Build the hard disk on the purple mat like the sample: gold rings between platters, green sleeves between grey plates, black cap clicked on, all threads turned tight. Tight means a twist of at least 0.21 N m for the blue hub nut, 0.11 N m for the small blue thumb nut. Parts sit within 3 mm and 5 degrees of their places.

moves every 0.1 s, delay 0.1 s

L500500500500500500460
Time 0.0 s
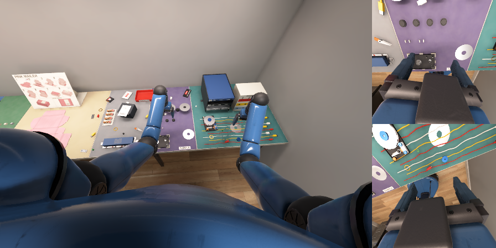C558 R590674356500600500599500486094e568640283 L463685382500600500599500486094e453638304

L496500500500499500460
L490499501500497500460
L486499502500495500500
L486500502500495500500
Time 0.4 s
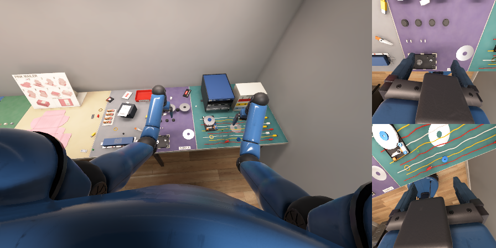C558 R590674356500600500599500486094e568640283 L460685383500600500599500489088e453638304

L490500501500497500460
L495499500500499500467
hold
hold
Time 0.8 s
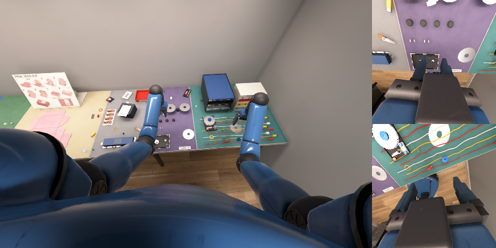C558 R590674356500600500599500486094e568640283 L457685383500600500600500493033e451638304

L501500500
hold
hold
hold
B501500502
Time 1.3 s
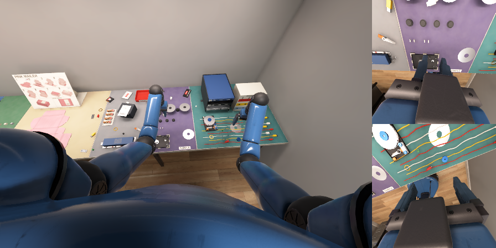C558 R590674356500600500599500486094e568640283 L457685383500600500600500493033e451637304

B504501507
B509502514
B514503521
B517504528
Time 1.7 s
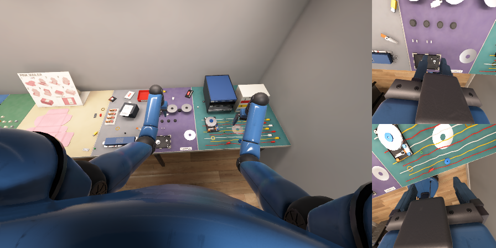C558 R590673356500600500599500486094e568640283 L457684384500600500600500493033e451638305

B521505533
R499500501 L499501501 B524505538
B526506543
B528507547
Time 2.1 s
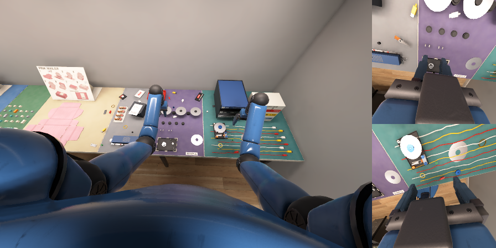C558 R590674356500600500599500486094e569640281 L457685383500600500600500493033e452637304

B530507549
B531507551
B531507551
B531508551
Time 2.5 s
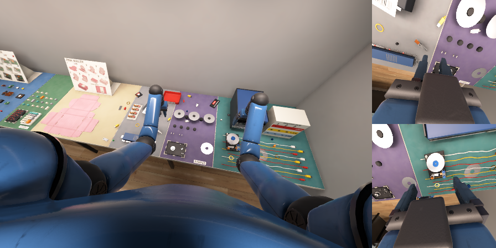C558 R590674356500600500599500486094e568640283 L457685383500600500600500493033e451638304

B530507549
B529507547
B527506544
B524506540
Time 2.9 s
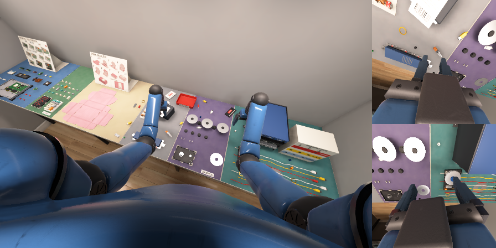C558 R590674356500600500599500486094e569640280 L457685383500600500600500493033e453637303

B521505535
B518504529
B514503523
B510502516
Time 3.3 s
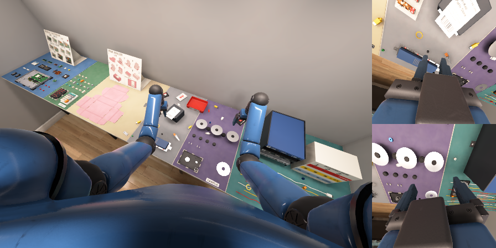C558 R590674356500600500599500486094e569640281 L457685383500600500600500493033e452637303

B505501509
hold
hold
hold
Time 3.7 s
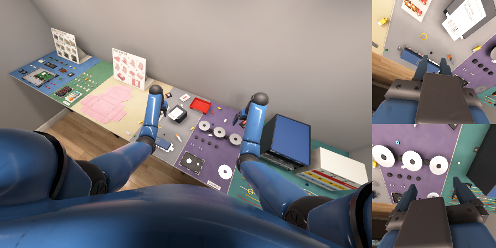C558 R590674356500600500599500486094e568640283 L457685383500600500600500493033e451637304

hold
hold
hold
R500501500 L500501500
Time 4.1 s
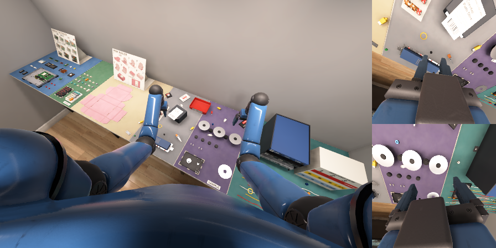C558 R590674356500600500599500486094e568640283 L457685383500600500600500493033e451638304

R500506499e500506500 L500505499e500506500
R500513499e500514500 L500513499e500514500
R500520499e500520500 L500520500e500520500
R500525500e500522499 L500525501e500521500
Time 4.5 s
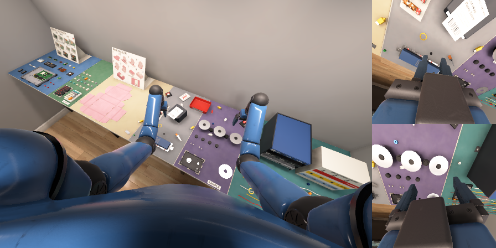C558 R590674356500600500599500486094e568639283 L457685383500600500600500493033e451636305

R500525501e500521499 L500525501e500521500
R500522501e500520500 L500522500e500521499
R500520500e500520500 L500520499e500521500
R500519499e500521500 L500519499e500521500
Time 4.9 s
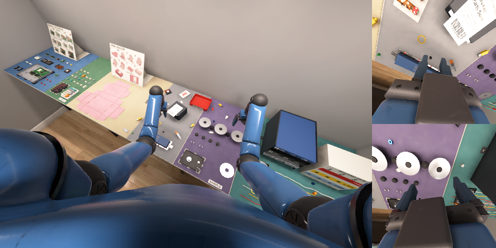C558 R590676356500600500599500486094e568639283 L457687383500600500600500493033e451636304

R500519499e500521500 L500519499e500521500
R500519500e500521500 L500519500e500521500
R500516500e500520501 L500516500e500520501
R500509500e500515502 L500509500e500515501
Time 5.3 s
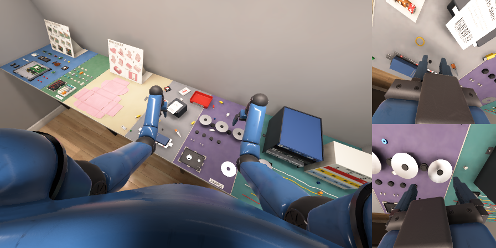C558 R590675356500600500599500486094e568639283 L457686383500600500600500493033e451636304

hold
hold
L500500499
hold
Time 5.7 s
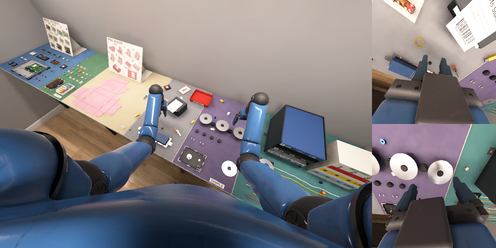C558 R590673356500600500599500486094e568640283 L457685383500600500600500493033e451637305

hold
R510506497500502500460 L489501498500496500500
R523512493500504500460 L476502497500492500500
R535518489500506500460 L463503495500488500500
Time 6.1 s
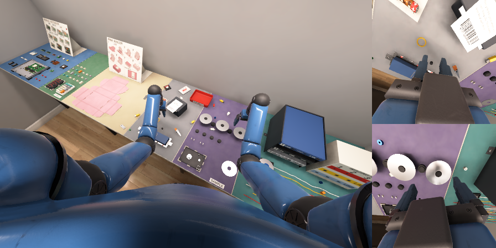C558 R593675355500600500599500484094e569640283 L454685383500600500600500497033e450638304

R542522486500508500500 L454503493500484500500
R545526485500508500460 L450504492500483500500
R544527486500508499460 L450504492500483500500
R539530488500508499471 L449504493500483500500
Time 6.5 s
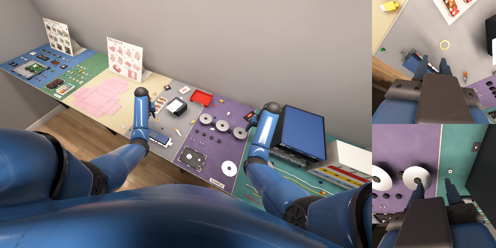C558 R614687349500600500596500471054e577640279 L431687380501600500597499523033e441639301

R531533491500507500500 L449504493500483501500
R518528495501504500500 L449503493500483501500
R507519498501502499500 L450503493500483500500
R501510499 L450504492500483500500
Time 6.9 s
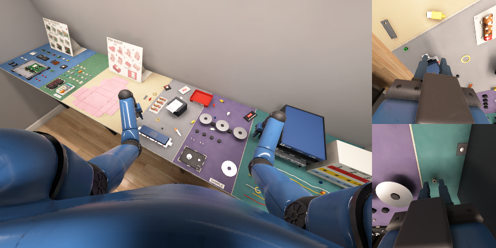C558 R623699346500600500593501465025e580640278 L408689377501600500588500548033e432638301

L449505492500482501500
L449507493500482501500
L452511493500483500500
L459518494500485500500
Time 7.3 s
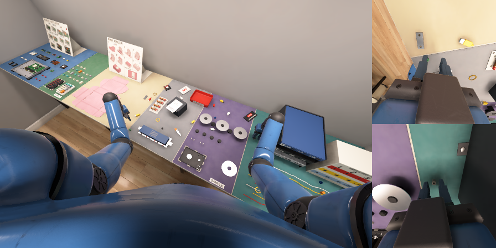C558 R623700346500600500593500464025e580640278 L389691374500600500574500567033e425636302

L469525495500488501500
L482523497500493501500
L494517499
L500508500
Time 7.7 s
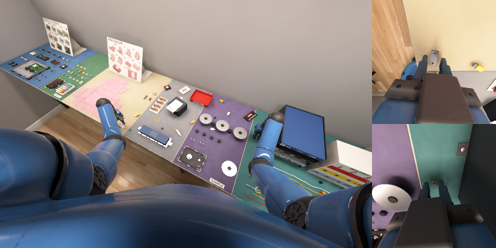C558 R623700346500600500593500464025e580640278 L378701372500600500563500577033e418632304

L501502500
hold
hold
hold
R500503500
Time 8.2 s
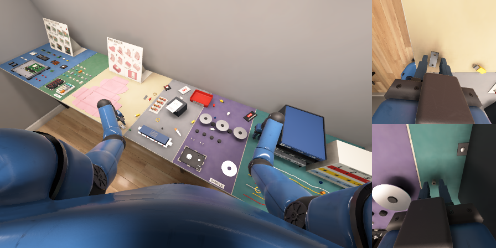C558 R623700346500600500593500464025e580640278 L378702372500600500564500577033e418632304

R500507500500499500500
R500508499
R500507499
R500504500
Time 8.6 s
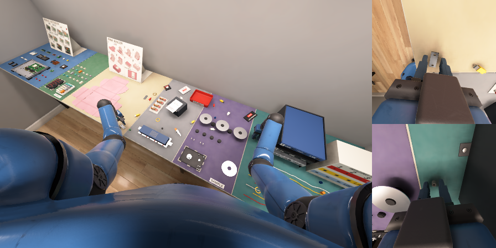C558 R623702346500600500594500465025e580640278 L378702372500600500564500577033e418632304

hold
hold
R500499500500500500481
hold
hold
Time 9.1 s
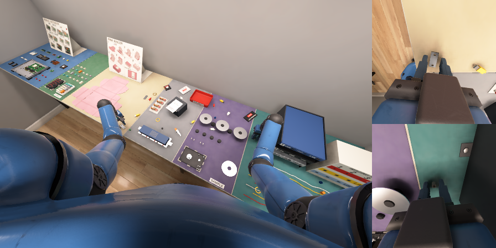C558 R623703346500600500594500465025e580640278 L378702372500600500564500577033e418632304

R500500499
hold
hold
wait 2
R499490500 L501503498501501500500
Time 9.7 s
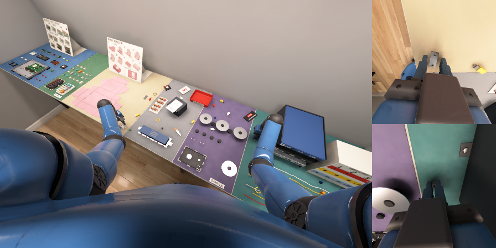C558 R623703346500600500594500465010e580640278 L378702372500600500564500577033e418632304

R496479499 L503507497
R483473495 L502506498
R468474490499499500500 L501503500
R456482487 L500502500
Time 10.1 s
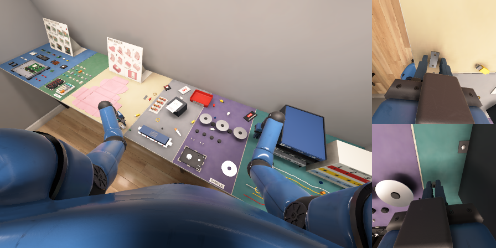C558 R618694344500600500594500465010e575643275 L378704371500600501564500577033e418633303

R450491486500499501500 L499503499
R448497486500498501500
R448500485 L500500500500500500478
R449501485499498500500
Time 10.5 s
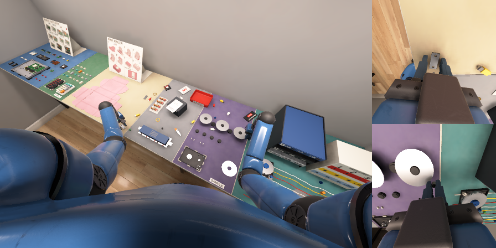C558 R599690339500600500594500467010e567648267 L379706371500600500564500577033e418633303

R449501485
R448500485500499501500
R448500485500499501500
R449500485500498501500
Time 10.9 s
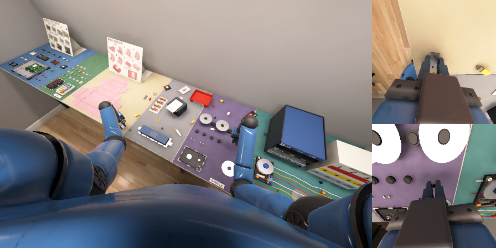C558 R577691333501600500595499469010e559651257 L378705371500600500564500577020e418633303

R449501485500498501500
R449501486
R448500486500499501500
R448500485500498501500
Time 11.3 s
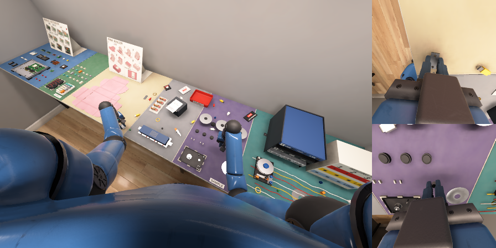C558 R554691326500600500596500471010e554653249 L379705371500600500564500577019e418633303

R448500485500498500500
R449500486
R449500486500498501500
R448500486
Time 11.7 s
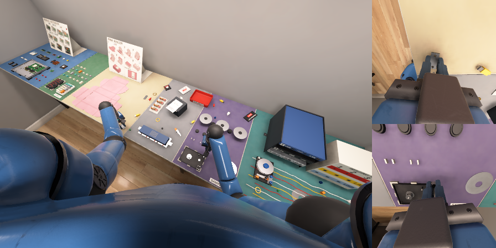C558 R532691320501600500596499474010e552653246 L379705371500600500564500577019e418633303

R448500486500499501500
R448501486500499501500
R449502486499498501500
R451506487
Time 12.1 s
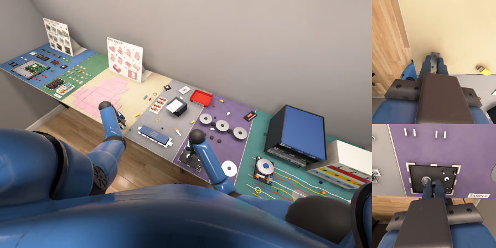C558 R510691314501600500597500476010e549653247 L379705371500600500564500577019e418633303

R457511488500499501500
R471514492
R487514497
R496509500
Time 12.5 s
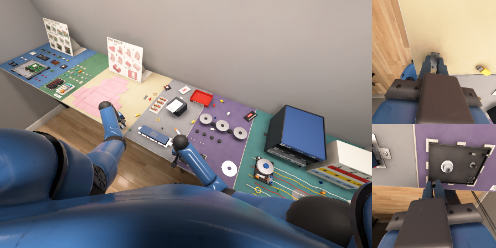C558 R492696308500600500597500477010e544652250 L379705371500600500564500577019e418633303

hold
hold
hold
hold
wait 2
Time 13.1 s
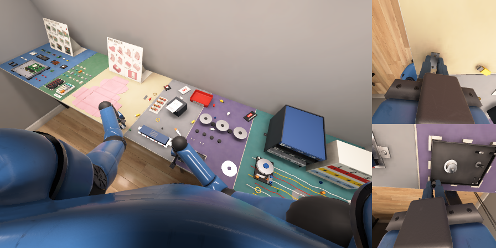C558 R491697309500600500597500477010e544652250 L379705371500600500564500577019e418633303

R500503501
R500506502
R500505501
R500503500
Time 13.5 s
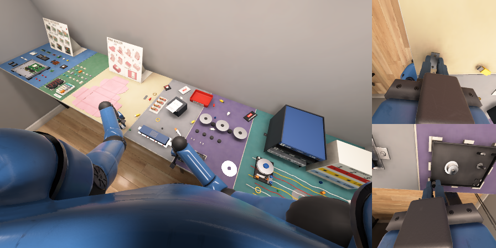C558 R491699309500600500597500477010e544652250 L379705371500600500564500577019e418633303

R500505500
R500507500
R500508500
R500508500
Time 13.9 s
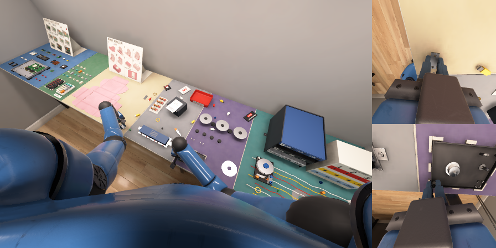C558 R491702309500600500597500477010e544652250 L379705371500600500564500577019e418633303

R500507500
hold
hold
R501502500
R501500500500499499510
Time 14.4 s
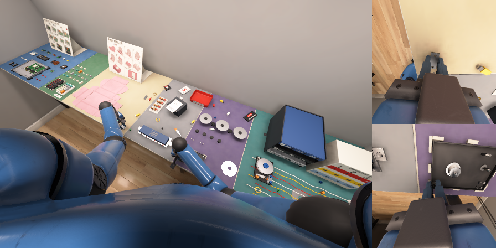C558 R491702309500600500597500477010e544652250 L379705371500600501564500577019e418633303

R501500500500499499506
R500500500500500500500
hold
R500498499 L500498500
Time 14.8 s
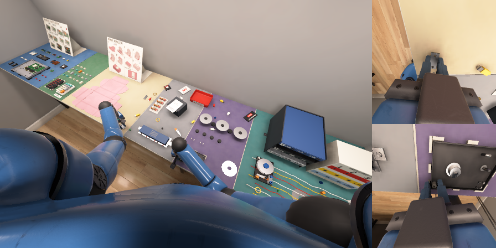C558 R491702309500600500598500478020e544652250 L379705371500600500564500577019e418633303

R500492499 L501489500
R501485500 L503479499
R505479499 L514472494
R513478498500502500500 L527469489500499500500
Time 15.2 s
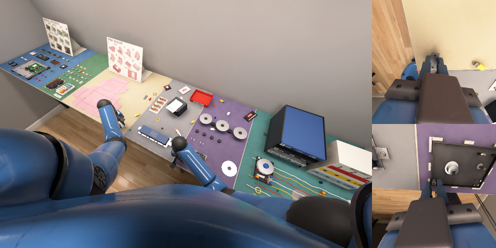C558 R491698309500600500598500478016e544652250 L380699371500600501564500577019e419634302

R529483495500504500500 L538477484500498500500
R544488492500506500509 L546487481499498499500
R551494491500507500500 L550495480499498499500
R553498491500508500500 L550499480500498500500
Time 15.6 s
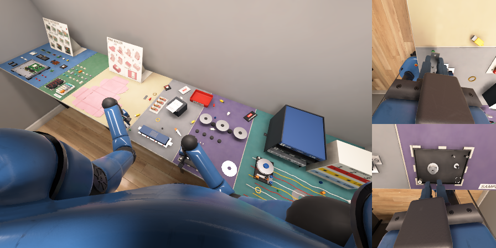C558 R506691307500600500596500471016e549653245 L397691364500600501562499578019e428642293

R553500491500508499500 L549501480500498500500
R553500491500507499500 L549501480500498499500
R552500491500507499500 L549500480499498499500
R552501491500507499500 L549500481499498499500
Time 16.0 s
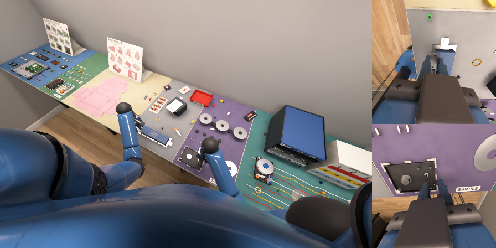C558 R529691303499600500592500461025e557653232 L418691355500600501560499580019e439649281

R553501491500507499500 L549500481500498500500
R553500491500508499500 L549501481500498500500
R553500490500508499500 L549500481500498499500
R553501490500507499500 L548500481500498499500
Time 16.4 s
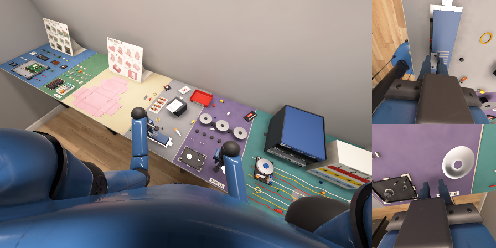C558 R551691299500600500587500450025e555652222 L440691347499600501557500582019e445652271

R553501490500507499500 L548500481500498499500
R553500490500508499500 L549500481500498499500
R553500489500508499500 L549500481499498500500
R553500489500507499500 L549501481499498500500
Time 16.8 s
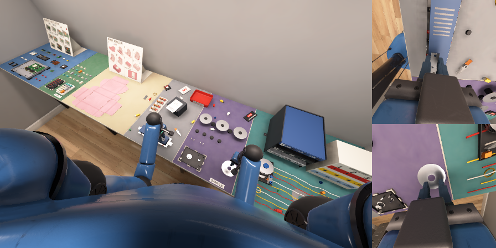C558 R577691293499600500580501440025e547652222 L464691337499600501555500584019e449653261

R553501489499507499500 L549500481500498499500
R553501488499507499500 L549500481500498499500
R553500488500507499500 L549500481500498499500
R553500487500508499500 L550500482500497499500
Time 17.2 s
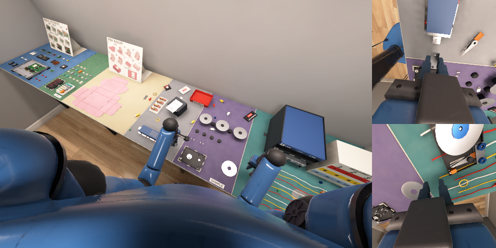C558 R597691289499600500574500433025e547653228 L483691330499600501552500585019e450653259

R553500487500508499500 L550500482
R553500487499507499500 L550500481500498499500
R553500487499507499500 L550501481500498499500
R553500486500507499500 L549502482499498500500
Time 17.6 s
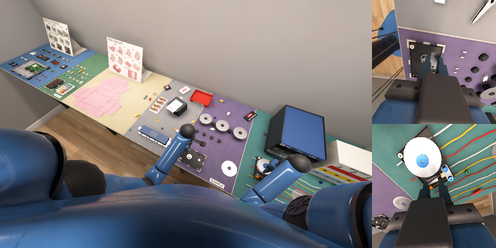C558 R619691283500600500566500425025e555653238 L504691321500600501549499587019e454653261

R553500486500507499500 L546506483499498500500
R553500486500508500500 L541511485500498499500
R553500485500508500500 L527514491
R552499485499507499500 L512513496
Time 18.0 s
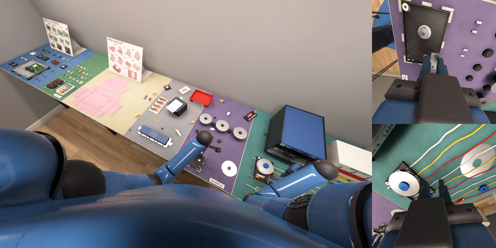C558 R645691276499600500556501417025e573651246 L523695314500600501547499588019e462652264

R551499485499507499500 L503508499
R551499484500507499500 L500503500
R551499484500507499500
R551500484500508499500
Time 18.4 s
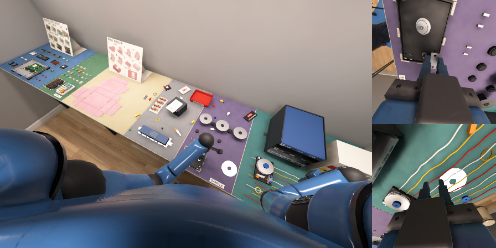C558 R665691269500600500548500412025e587647248 L524698313500600501547499588019e462652264

R551501484500508499500
R550503485500507499500
R547508486500507500500
R540514488500506500500
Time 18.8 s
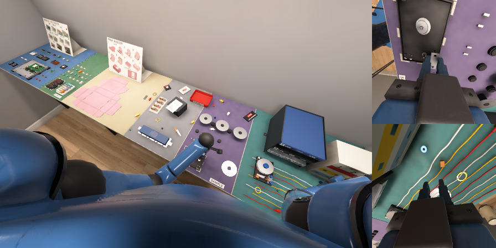C558 R686692263500600500537500407025e605637248 L524698313500600501547499588019e462652264

R525516492500504499500
R510515497
R502509500
hold
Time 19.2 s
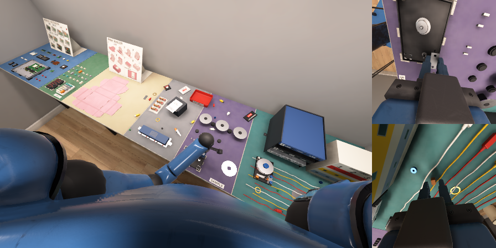C558 R696699259500600500533500406025e618627248 L524698313500600501547499588019e461652264

hold
hold
R500501500
hold
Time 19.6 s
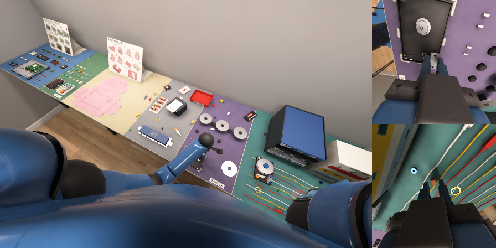C558 R696699260500600500533500406025e618627248 L524698313500600501547499588019e462652264

hold
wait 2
R500503501 L500501500
R499508501500499500500 L500503500499500501500
R499510501 L500505500
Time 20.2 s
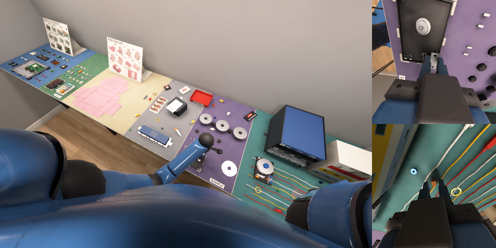C558 R696700260500600500533500406025e618627248 L524698313500600500547500588019e462652264

R499510500 L501506500
R500506500 L500507499
L500507500
hold
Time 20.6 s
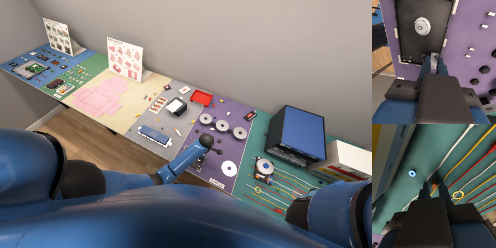C558 R695704260500600500534500406025e618626248 L524701313499600500547501588019e462652264

hold
R500499500500500500481
hold
hold
hold
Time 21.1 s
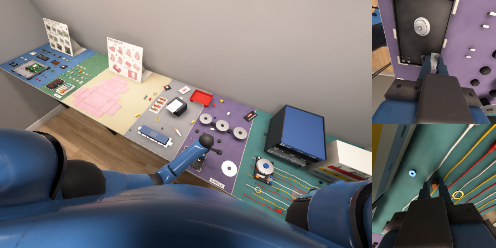C558 R695704260500600500534500406023e619626248 L524702313499600500547501588019e462652265

hold
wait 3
L500502500
L500504500500500500510
L499503499500500500504
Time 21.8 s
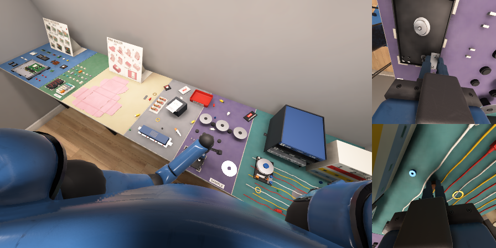C558 R695703260500600500534500406011e619626248 L524702313499600500547501588019e462652265

hold
L500500500
R500498500 L500498500
R499489500 L500492500
